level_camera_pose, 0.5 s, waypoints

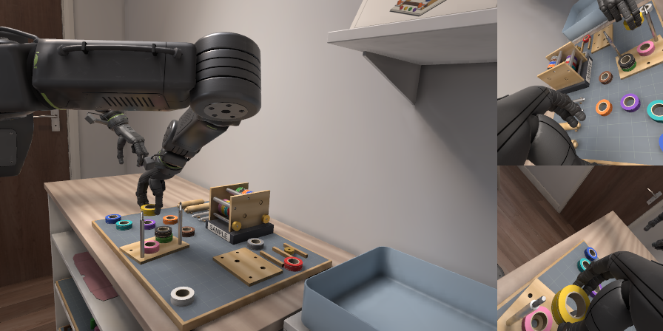R -219 265 752, 0 100 0, -76 0 65, 37, tips 13 14 105, 20 64 105, 6 63 105, -8 35 47, -18 35 43. L -356 211 1008, 0 100 0, -96 0 27, 53, tips 13 -6 105, 20 -71 105, 5 -72 105, -8 -34 55, -18 -33 50. Base. Camera 401, 1 20 98, 100 -6 0
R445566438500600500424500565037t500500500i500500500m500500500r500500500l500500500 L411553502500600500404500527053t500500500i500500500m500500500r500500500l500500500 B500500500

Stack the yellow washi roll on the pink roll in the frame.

R445585438500600500424500565023t501512498i499493499m500494498r500501499
